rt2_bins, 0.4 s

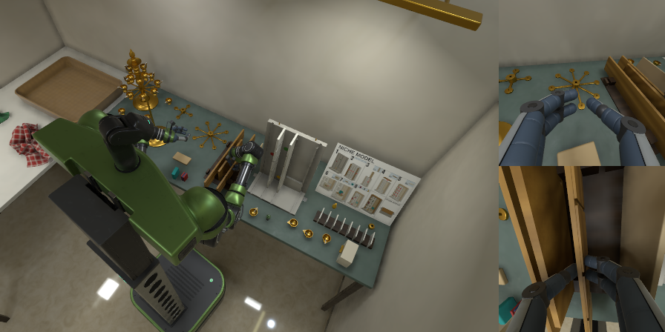R 572 52 875, -3 16 -99, 16 -97 -16, 4, tips 0 -10 145, 12 11 146, -12 11 146. L 519 337 972, 85 -13 -52, -14 -99 2, 13, tips 0 15 146, 12 -14 146, -12 -14 146. Base. Camera -175 -521 2276, 47 30 -83, 61 -79 6

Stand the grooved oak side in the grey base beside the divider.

0 128 128 142 118 126 128 255 128 130 126 128 126 127 128 126 127 128 128 128 128 128 128 229 128 128 128 128 128 128 128 128 128 128 128 128
